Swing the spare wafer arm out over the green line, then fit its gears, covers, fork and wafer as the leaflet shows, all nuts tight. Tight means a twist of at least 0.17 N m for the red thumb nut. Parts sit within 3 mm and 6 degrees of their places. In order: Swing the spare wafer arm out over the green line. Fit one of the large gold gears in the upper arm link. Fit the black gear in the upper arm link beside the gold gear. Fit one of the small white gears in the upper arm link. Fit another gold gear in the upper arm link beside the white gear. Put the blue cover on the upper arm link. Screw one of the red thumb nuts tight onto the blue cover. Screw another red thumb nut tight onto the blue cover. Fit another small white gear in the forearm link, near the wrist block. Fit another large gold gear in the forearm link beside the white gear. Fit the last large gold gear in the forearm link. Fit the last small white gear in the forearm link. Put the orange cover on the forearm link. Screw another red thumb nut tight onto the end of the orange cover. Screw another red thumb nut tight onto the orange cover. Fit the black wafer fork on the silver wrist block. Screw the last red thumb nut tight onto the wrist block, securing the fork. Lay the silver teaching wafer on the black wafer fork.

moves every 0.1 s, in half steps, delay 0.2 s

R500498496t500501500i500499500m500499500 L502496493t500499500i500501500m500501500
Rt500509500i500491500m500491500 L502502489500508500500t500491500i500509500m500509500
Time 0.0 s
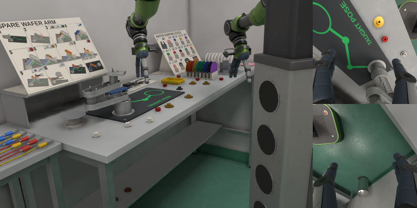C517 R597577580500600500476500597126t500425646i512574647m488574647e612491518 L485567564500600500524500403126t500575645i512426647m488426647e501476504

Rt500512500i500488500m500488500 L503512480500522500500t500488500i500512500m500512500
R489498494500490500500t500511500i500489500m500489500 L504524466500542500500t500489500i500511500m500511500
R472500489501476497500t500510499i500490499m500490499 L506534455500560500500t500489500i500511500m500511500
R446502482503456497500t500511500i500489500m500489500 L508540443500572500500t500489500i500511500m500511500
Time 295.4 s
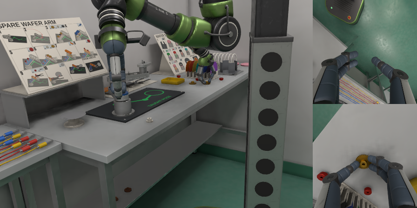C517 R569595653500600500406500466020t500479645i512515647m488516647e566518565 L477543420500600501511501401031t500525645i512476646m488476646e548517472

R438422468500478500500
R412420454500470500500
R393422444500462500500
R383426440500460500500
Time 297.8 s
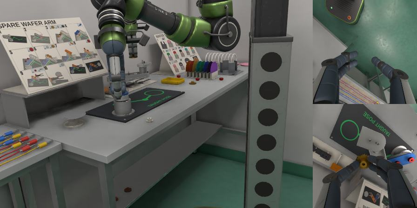C517 R471545590501600501517501401020t500479645i512515647m488516647e556518573 L477543420500600501511501401031t500525645i512476646m488476646e548517472

R489544455498476501500
R496538474499486503500
R499528485499492503500
R500516494
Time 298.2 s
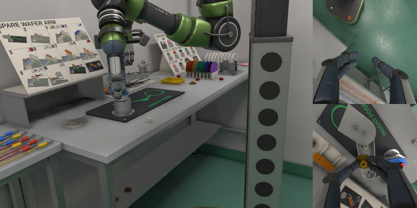C517 R468552581501600500533500405020t500479645i512515647m488516647e557518572 L477543420500600501511501401031t500525645i512476646m488476646e548517472

R501508497
hold
hold
hold
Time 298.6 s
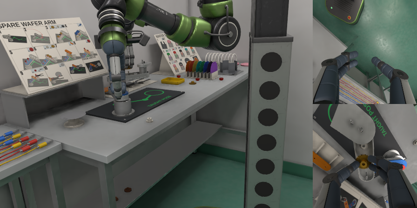C517 R468554580500600500534500406020t500479645i512515647m488516647e558518572 L477543420500600501511501401031t500525645i512476646m488476646e548517472

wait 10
R504500500
R506504498
R506506498499500498500
R506510498
R504512499
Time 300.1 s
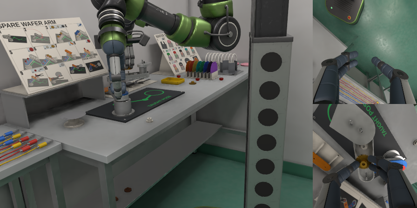C517 R468555580500600500534500406020t500479645i512515647m488516647e558518572 L477543420500600501511501401031t500525645i512476646m488476646e548517472

R502512499
R502512499
R502512499
R503512501500502500500
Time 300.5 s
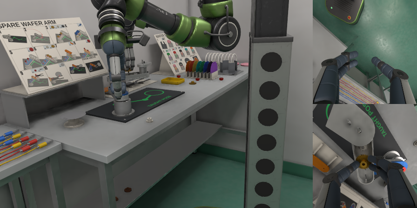C517 R468557579501600500534500406020t500479645i512515647m488516647e558518572 L477543420500600501511501401031t500525645i512476646m488476646e548517472

R503512501500506500500
R503512501501512502500
R502512499501518502500
R503498501500500500500
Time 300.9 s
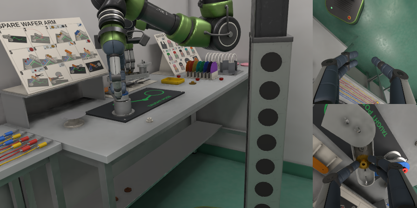C517 R468559579501600500532500405020t500479645i512515647m488516647e558518572 L477543420500600501511501401031t500525645i512476646m488476646e548517472

hold
hold
hold
hold
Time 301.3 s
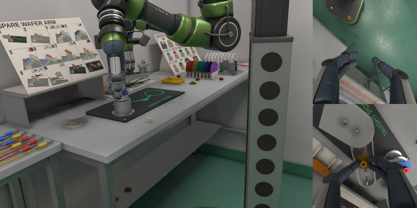C517 R468559579501600500531500405020t500479645i512515647m488516647e558518572 L477543420500600501511501401031t500525645i512476646m488476646e548517472

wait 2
R502502499
R502506499
R502510499
R503516501
R503498501
hold
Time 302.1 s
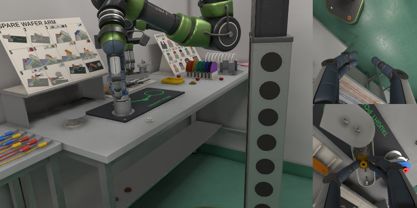C517 R468559579500600500532500405020t500479645i512515647m488516647e558518572 L477543420500600501511501401031t500525645i512476646m488476646e548517472

hold
hold
hold
hold
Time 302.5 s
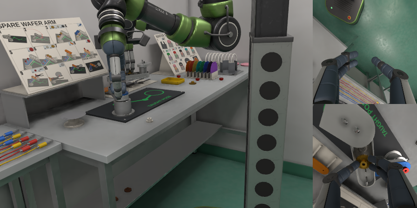C517 R468559579501600500532499405020t500479645i512515647m488516647e558518572 L477543420500600501511501401031t500525645i512476646m488476646e548517472

R502498499
R501500497501500502500
R501502497501498502500
R501502497501492502500
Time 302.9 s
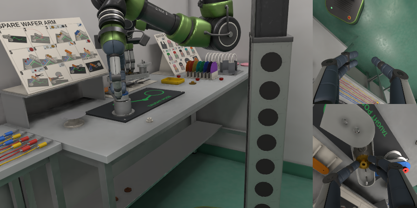C517 R469559579501600500532500405020t500479645i512515647m488516647e558518572 L477543420500600501511501401031t500525645i512476646m488476646e548517472

R504504499501488502500
R504502500498488501500
hold
R503502503500500500500
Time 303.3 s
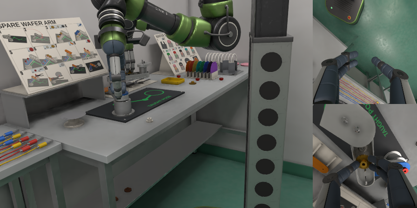C517 R468559579500600500535501406020t500479645i512515647m488516647e559518572 L477543420500600501511501401031t500525645i512476646m488476646e548517472

R501500504500508500500
R499498503500514500500
R498498501500518500500
R500500500500518500500
